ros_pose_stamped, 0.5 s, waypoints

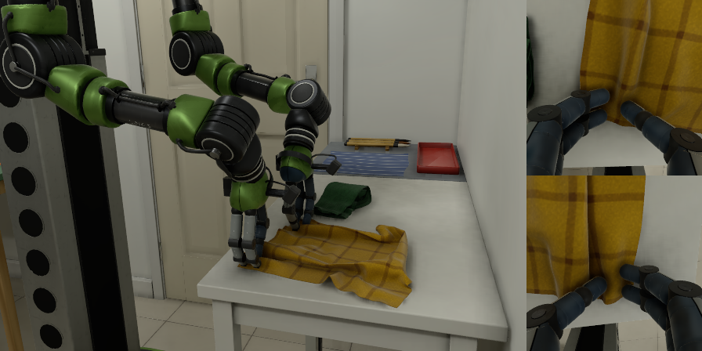R 403 -174 817, 0 -1 -100, -5 -100 1, 13, tips 0 -16 145, 12 14 146, -12 14 146. L 437 -3 817, 1 0 -100, -13 -99 0, 11, tips 0 15 145, 12 -13 147, -12 -14 147. Base. Camera 659 -854 1154, -31 91 -27, 95 32 -4
right_pose: {position: {x: 0.4026, y: -0.1740, z: 0.8169}, orientation: {x: 1.000, y: -0.023, z: 0.001, w: 0.006}}
right_gripper: {position: 0.0129}
right_thumb: {thumb_x: 0.0000, thumb_y: -0.0160, thumb_z: 0.1449}
right_index: {index_x: 0.0115, index_y: 0.0140, index_z: 0.1464}
right_middle: {middle_x: -0.0115, middle_y: 0.0141, middle_z: 0.1464}
left_pose: {position: {x: 0.4368, y: -0.0028, z: 0.8171}, orientation: {x: -0.998, y: 0.067, z: -0.003, w: 0.002}}
left_gripper: {position: 0.0113}
left_thumb: {thumb_x: 0.0000, thumb_y: 0.0149, thumb_z: 0.1453}
left_index: {index_x: 0.0115, index_y: -0.0132, index_z: 0.1467}
left_middle: {middle_x: -0.0115, middle_y: -0.0139, middle_z: 0.1467}
base: {forward: 0.0000, left: 0.0000, turn_left: 0.000}

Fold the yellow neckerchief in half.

right_pose: {position: {x: 0.4020, y: -0.1675, z: 0.8143}, orientation: {x: 1.000, y: -0.024, z: 0.000, w: 0.006}}
right_gripper: {position: 0.0000}
right_thumb: {thumb_x: 0.0000, thumb_y: -0.0094, thumb_z: 0.1449}
right_index: {index_x: 0.0115, index_y: 0.0067, index_z: 0.1464}
right_middle: {middle_x: -0.0115, middle_y: 0.0056, middle_z: 0.1464}
left_pose: {position: {x: 0.4348, y: -0.0085, z: 0.8134}, orientation: {x: -0.998, y: 0.067, z: -0.002, w: 0.003}}
left_gripper: {position: 0.0000}
left_thumb: {thumb_x: 0.0000, thumb_y: 0.0068, thumb_z: 0.1451}
left_index: {index_x: 0.0115, index_y: -0.0041, index_z: 0.1466}
left_middle: {middle_x: -0.0115, middle_y: -0.0049, middle_z: 0.1465}
base: {forward: 0.0000, left: -0.0001, turn_left: 0.000}
